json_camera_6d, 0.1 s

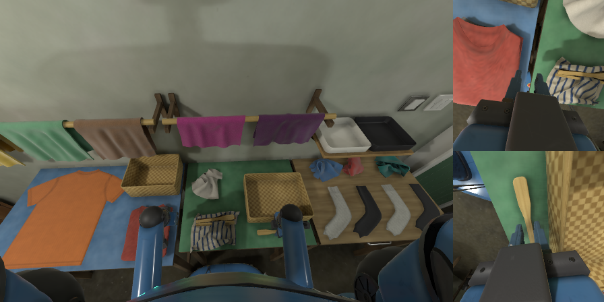R 238 373 817, 0 62 78, -5 -78 62, 24. L -246 307 776, -1 40 92, 100 -3 3, 30. Base. Head -3 52. Camera 1684, 0 -62 -78
{"right": {"position": [0.238, 0.373, 0.817], "rotation": [-0.999, 0.037, -0.027, -0.046, -0.783, 0.620], "gripper": 0.024}, "left": {"position": [-0.246, 0.307, 0.776], "rotation": [-0.043, -0.918, 0.394, 0.999, -0.034, 0.029], "gripper": 0.030}, "base": [0.000, 0.000, 0.000], "head": [-0.053, 0.900]}

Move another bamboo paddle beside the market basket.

{"right": {"position": [0.225, 0.366, 0.806], "rotation": [-0.999, 0.038, -0.028, -0.047, -0.786, 0.616], "gripper": 0.024}, "left": {"position": [-0.246, 0.307, 0.776], "rotation": [-0.043, -0.918, 0.394, 0.999, -0.035, 0.029], "gripper": 0.030}, "base": [0.000, 0.000, 0.000], "head": [-0.053, 0.900]}
